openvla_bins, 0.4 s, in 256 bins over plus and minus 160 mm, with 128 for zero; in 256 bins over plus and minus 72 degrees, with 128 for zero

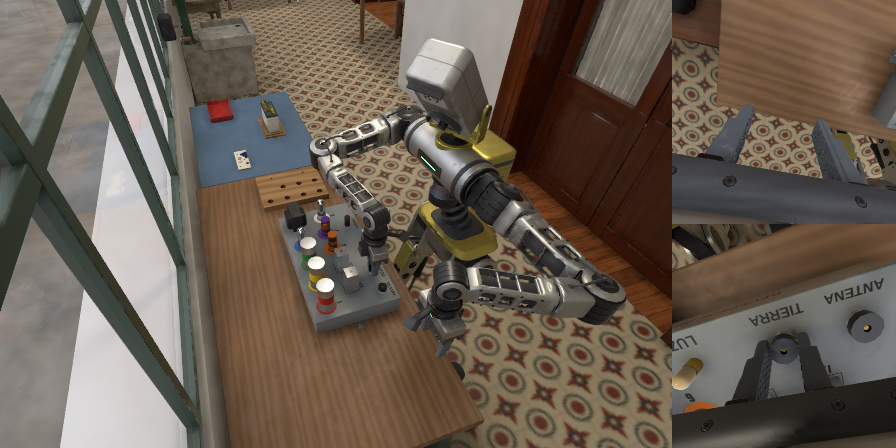R 113 134 1221, 2 73 68, 25 66 -71, 27. L 221 260 904, 1 73 68, -33 -64 69, 60. Base. Camera 1020, -2 -73 -69

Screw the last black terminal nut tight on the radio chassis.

128 128 128 130 191 187 49 128 128 128 128 128 128 139 128 128 128
